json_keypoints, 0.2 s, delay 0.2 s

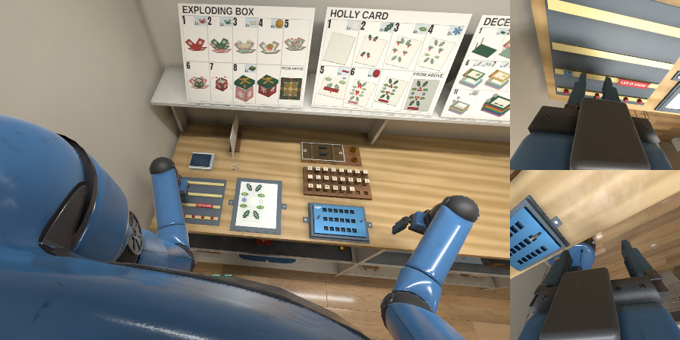R 521 -367 117, 0 0 -100, 0 -100 0, 94. L 358 458 48, 0 -1 -100, 30 -96 1, 33. Base. Head 23 58. Camera 94 27 919, 49 21 -85, 39 -92 0
{"right": {"points": [521.1, -367.5, 236.7, 521.1, -310.4, 116.8, 521.1, -424.4, 116.7]}, "left": {"points": [358.1, 459.0, 168.2, 366.2, 433.1, 48.4, 350.6, 483.5, 48.0]}, "base": [0.0, 0.0, 0.000], "head": [0.398, 1.011]}

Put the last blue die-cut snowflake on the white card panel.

{"right": {"points": [521.2, -367.2, 236.7, 521.2, -310.2, 116.7, 521.2, -424.2, 116.7]}, "left": {"points": [334.6, 507.4, 158.3, 342.3, 482.4, 38.3, 326.7, 532.7, 38.4]}, "base": [-0.1, 0.1, 0.000]}
